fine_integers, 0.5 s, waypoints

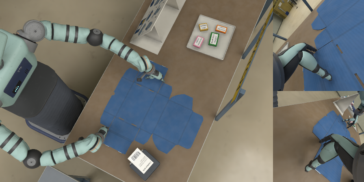R 534 -53 797, 0 -16 -99, 2 99 -16, 61, tips 13 -11 103, 14 89 104, 5 37 62. L 660 365 795, -16 -4 -99, -96 -24 17, 63, tips 13 11 103, 12 -94 102, 5 -37 62. Base. Camera 898 -158 2422, -18 24 -95, 90 43 -6
53373,-5274,79686,-254,-31275,2590,6073,1272,-1058,10322,1404,8887,10381,533,3664,6238,66020,36517,79499,23738,-18477,-1618,6312,1275,1058,10323,1155,-9374,10170,528,-3654,6236,0,0,0

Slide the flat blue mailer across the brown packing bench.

51139,-8286,79549,-309,-31307,2721,6126,1258,-1031,10331,1315,9021,10329,541,3703,6231,59877,34884,79355,23641,-18427,-1705,5931,1270,1028,10333,1436,-8564,10465,529,-3691,6229,-27,-15,1
